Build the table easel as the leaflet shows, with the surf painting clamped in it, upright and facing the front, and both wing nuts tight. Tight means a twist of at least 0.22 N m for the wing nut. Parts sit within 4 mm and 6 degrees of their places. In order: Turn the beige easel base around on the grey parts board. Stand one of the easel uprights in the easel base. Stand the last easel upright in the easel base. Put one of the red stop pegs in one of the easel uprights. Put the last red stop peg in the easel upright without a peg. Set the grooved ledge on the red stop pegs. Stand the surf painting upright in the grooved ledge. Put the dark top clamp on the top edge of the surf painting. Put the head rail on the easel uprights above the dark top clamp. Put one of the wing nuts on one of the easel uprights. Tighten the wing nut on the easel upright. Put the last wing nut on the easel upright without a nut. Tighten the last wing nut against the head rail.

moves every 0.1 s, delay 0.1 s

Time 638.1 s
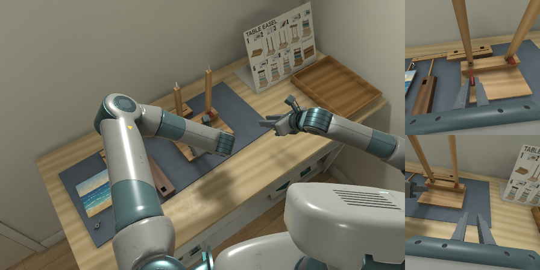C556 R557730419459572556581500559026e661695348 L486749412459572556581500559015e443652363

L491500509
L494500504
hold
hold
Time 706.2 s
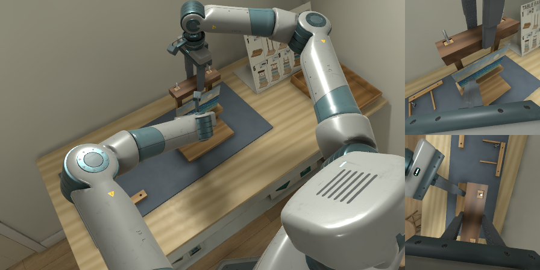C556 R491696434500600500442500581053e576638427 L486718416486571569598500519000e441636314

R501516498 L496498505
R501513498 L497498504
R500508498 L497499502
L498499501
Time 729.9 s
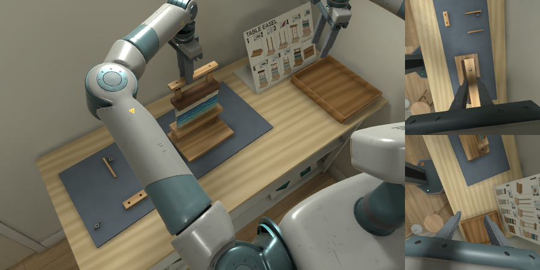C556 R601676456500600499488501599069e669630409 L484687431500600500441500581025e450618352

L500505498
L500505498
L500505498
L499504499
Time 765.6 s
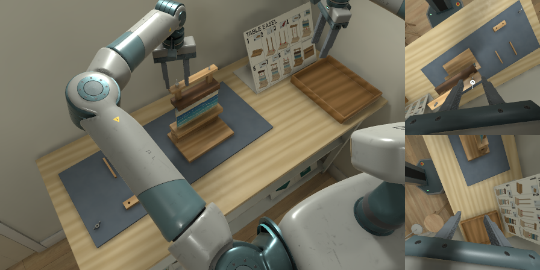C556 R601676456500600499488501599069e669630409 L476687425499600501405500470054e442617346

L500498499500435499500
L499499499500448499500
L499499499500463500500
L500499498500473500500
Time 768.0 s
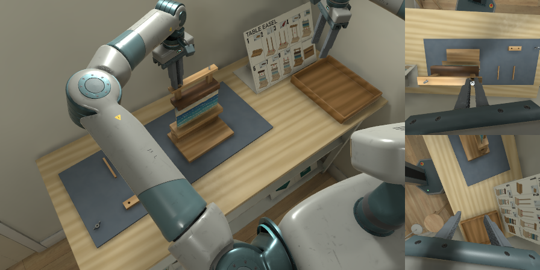C556 R601676456500600500488501599069e669630409 L476686425499600501422500437012e443616346

L500500499500565501500
L499500499500553500500
L499500498500538500500
L500500498500527500500
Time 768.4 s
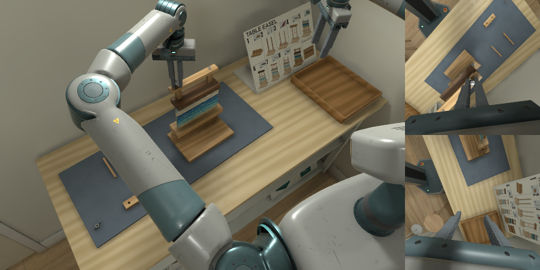C556 R601676456500600499488501599069e669630409 L476686425499600501401499511012e442620346

L500500498500523500500
L500500499500523500500
L500500499500525500500e502502503
L500500499500538500500
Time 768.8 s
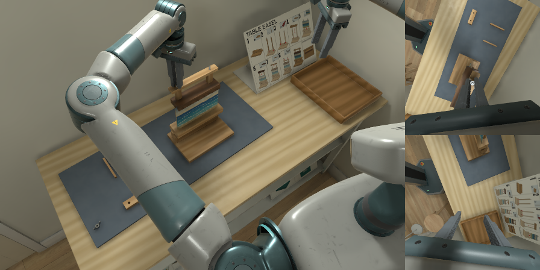C556 R601676456500600500488500599069e669630409 L476686425499600501409499541012e441621346

L500500498500553501500
L500500498500564501500
L500500499499567501500
L500500499499568501500
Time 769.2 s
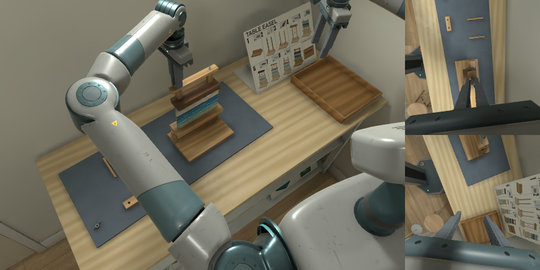C556 R601676456500600500488500599069e669630409 L476687425499600502446498584012e441623346

L500500499499568501500
L500500498500568501500e501506503
L500500498500568501500
L500500498499568501500
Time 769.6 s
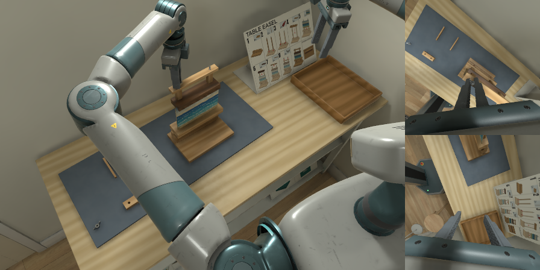C556 R601676456500600499488501599069e669630409 L476687426499600501526499597012e441625347

L499500498499569501500
L499500498499569501500
L499500498499568501500
L500500498499566501500
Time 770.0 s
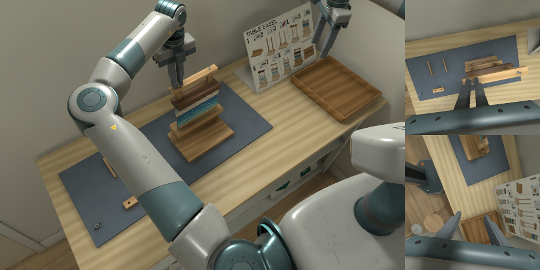C556 R601676456500600499488501599069e669630409 L476687426499600501589500545012e440627347

L500500498500561501500e502504503
L499500498500543501500
L499500498
hold
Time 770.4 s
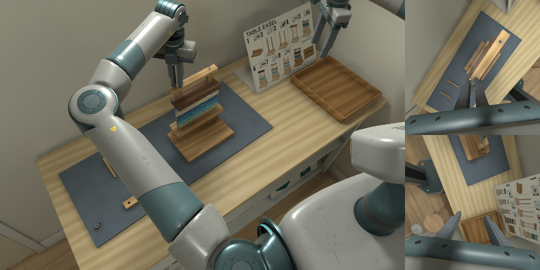C556 R601676456500600499488501599069e669630409 L476687425499600501596501474012e440629348

L499500498500501500500
hold
hold
L500500498500477500540
L500500498500454499540
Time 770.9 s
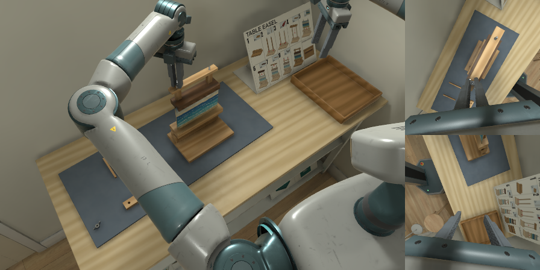C556 R601676456500600499488501599069e669630409 L476687425499600501595501468012e440629347

L500499499501437499522
L499498499501433499500
L499498498501432499500e503494502
L500498498501432499500
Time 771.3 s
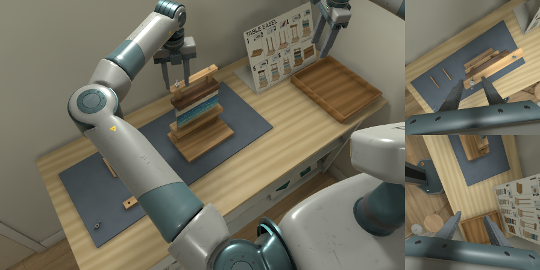C556 R601676456500600499488501599069e669630409 L476687425499600501595500531054e440628347

L500499498501432499500
L500499498500433499500
L499499499500433499500
L500499499501432499500e504494502
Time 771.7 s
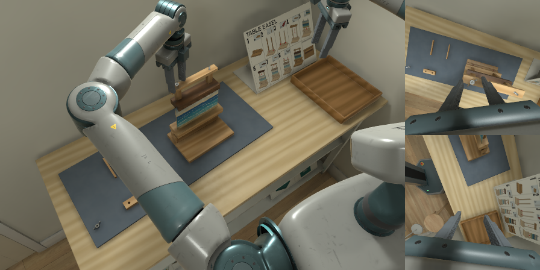C556 R601676456500600500488500599069e669630409 L476687425499600501540499591054e440626347

L500499499501432499500
L500499498501432499500
L500499498501433499500
L499499498501432499500
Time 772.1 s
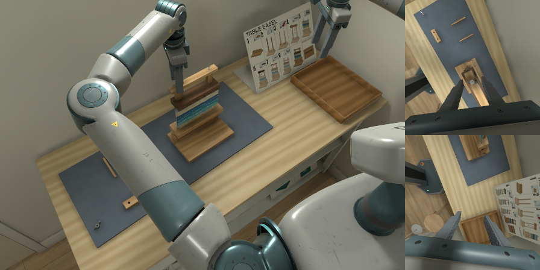C556 R601676456500600499488501599069e669630409 L476687426499600501460499591054e441623347

L499499498501432499500e503492500
L499499499501432499500
L500499498501433499500
L500499498501433499500
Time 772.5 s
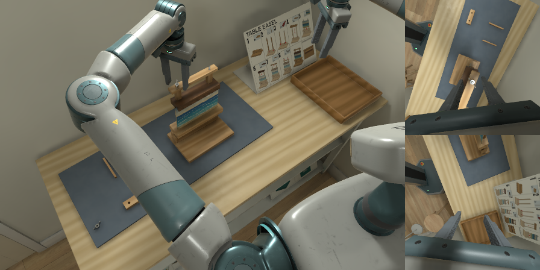C556 R601676456500600499488501599069e669630409 L476687425499600501405499531054e441620346

L500499498501432499500
L499499498500432499500e506491502
L500499499500432499500
L499499499501433499500
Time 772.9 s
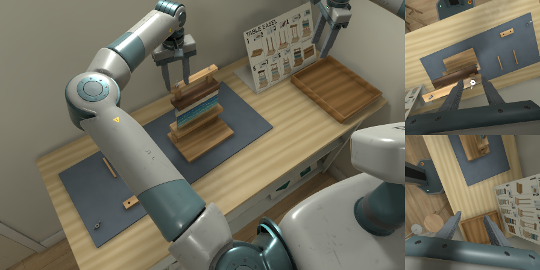C556 R601676456500600499488501599069e669630409 L476687425499600501413500451054e442618346

L500499498501433500500
L499499498501435500500
L500499498500447499500
L500499499500462499500
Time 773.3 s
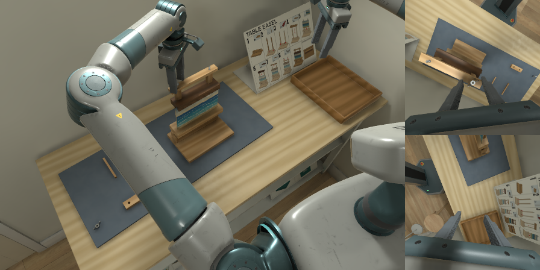C556 R601676456500600499488501599069e669630409 L476687425499600501477501403054e444614345

L500500499500473499500
L500499499500477500500
L499499498501478500500
L499498498501475500500e505494502
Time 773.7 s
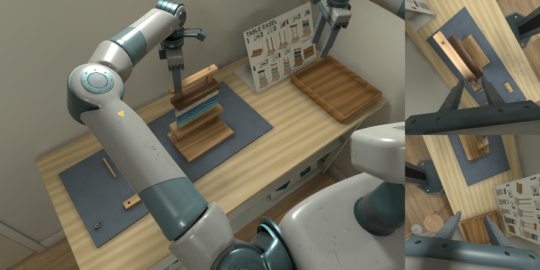C556 R601676456500600499488501599069e669630409 L476687426499600501518501402054e444612345

L499499498501463500500
L500499498500452499460
L500499498500461499460
L499499499500484499460
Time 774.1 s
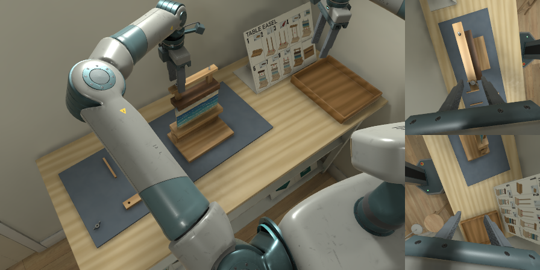C556 R601676456500600500488500599069e669630409 L476687425499600501557502418041e446609345

L499499499500517500500
L498499499500544501500
L498499500500560501500
L497499500500566501500
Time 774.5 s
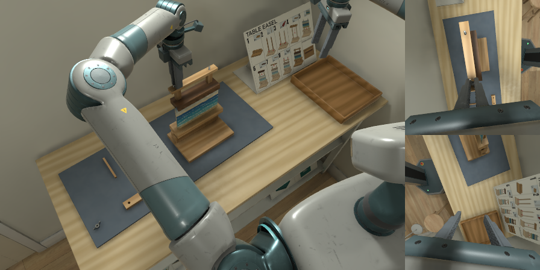C556 R601676456500600499488501599069e669630409 L476687426499600501552501415012e445610345

L498499501500568501500
L498500501500568501500
L498500501500568501500e500511505
L498500500500566501500
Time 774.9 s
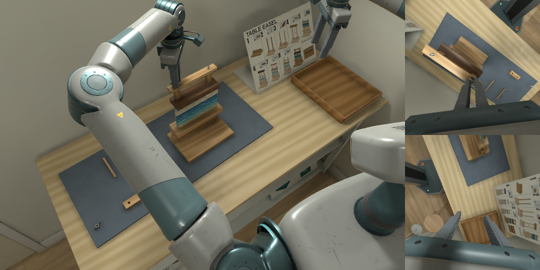C556 R601676456500600499488501599069e669630409 L475687426499600501473501404012e444615346

L498500500500553501500
L498500500500538501500
L498500500500527500500
L499500499501524500500
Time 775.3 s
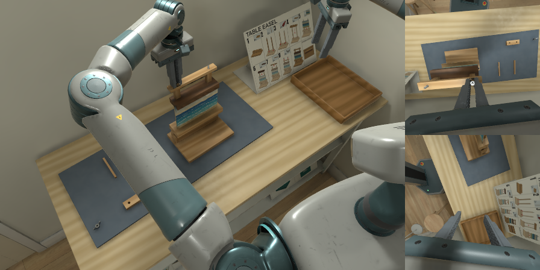C556 R601676456500600500488500599069e669630409 L475687427499600501419500442012e443617347

L499500499501523500500
L499500499501523501500
L499500500500526501500
L499500500500529501500
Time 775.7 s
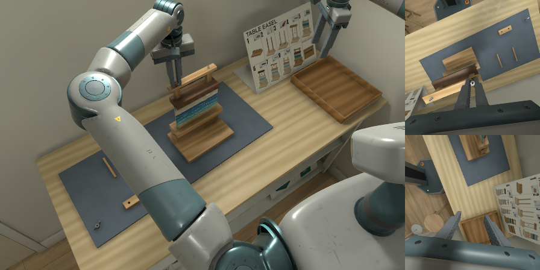C556 R601676456500600500488500599069e669630409 L475687427499600501405500468012e443619347

L499500500500525500500
L499500500500519500500
L499500500500514500500
L500500499500512500500
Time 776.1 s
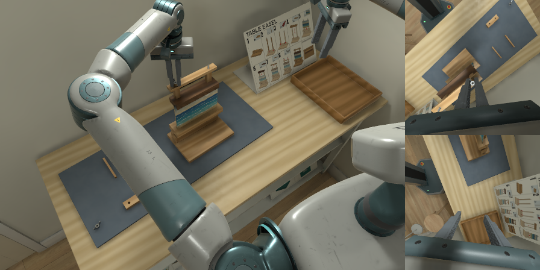C556 R601676456500600500488500599069e669630409 L474687427499600501400499497012e442620347

L500500499500511500500
L500500499500511500500
L500500499500511500500
L500500499500512500500
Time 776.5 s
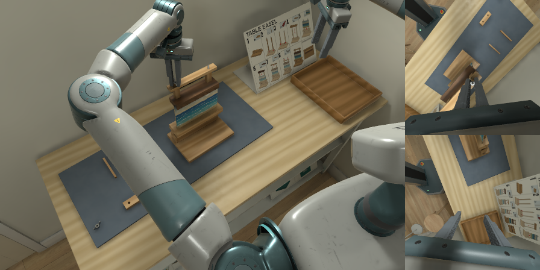C556 R601676456500600500488500599069e669630409 L474687427499600501401499511013e442621347

L500500499500512500500
L500500499500512500500
L500500499500512500500
L500500499500512500500
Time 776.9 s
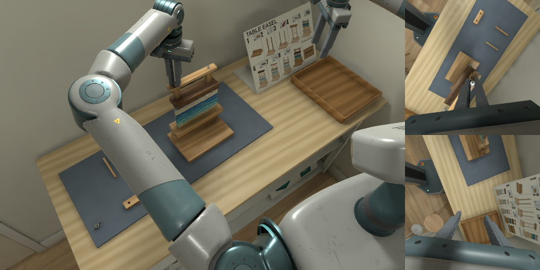C556 R601676456500600500488500599069e669630409 L474687427499600501403499525013e442621347

L500499499500498500500
hold
hold
hold
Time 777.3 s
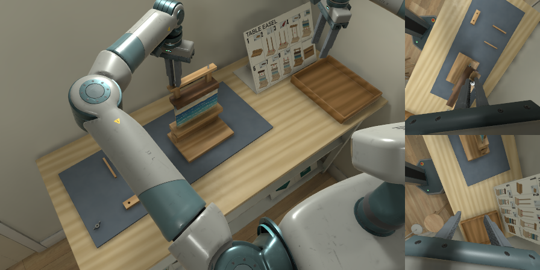C556 R601676456500600500488500599069e669630409 L474687427499600500404499529013e442621347

hold
L500499499501499500526
hold
hold
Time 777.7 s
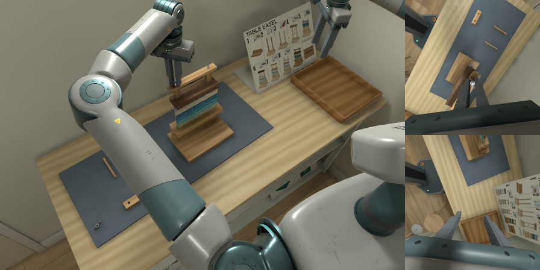C556 R601676456500600499488501599069e669630409 L474687427499600501404499527029e442621347

hold
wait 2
L499499498500500500462
hold
hold
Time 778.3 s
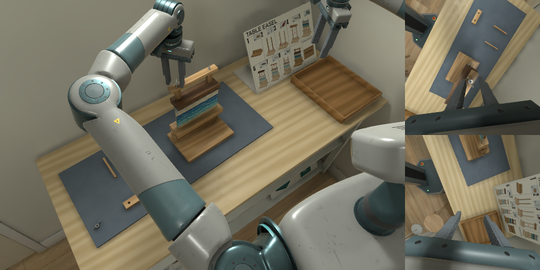C556 R601676456500600500488500599069e669630409 L474687427499600501404499527025e442621347

hold
L500500498500501500500
L500500498500504500500
L499500498500508500500
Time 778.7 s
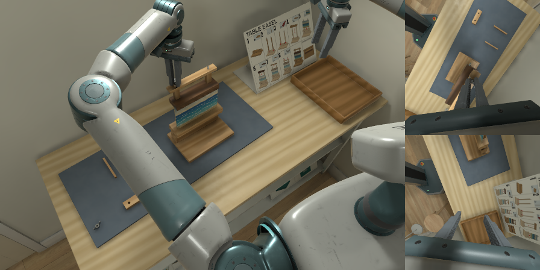C556 R601676456500600499488501599069e669630409 L474687427499600501404499527013e442621347

L499500499500511500500
L499500499500512501500
L499500499500510501500
L499500498500507501500
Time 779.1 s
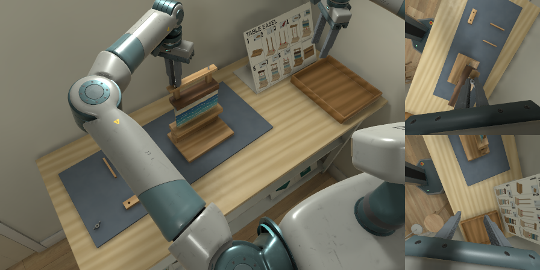C556 R601676456500600500488500599069e669630409 L475687427499600501407499538013e442622347

L499499498500500500500
hold
hold
hold
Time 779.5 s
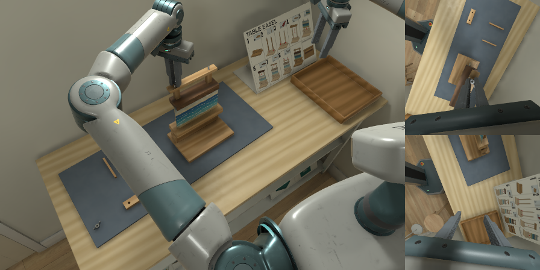C556 R601676456500600499488501599069e669630409 L475687427500600501408500539013e442622347

hold
L499499499500502500500
L499499499500504500500
hold
hold
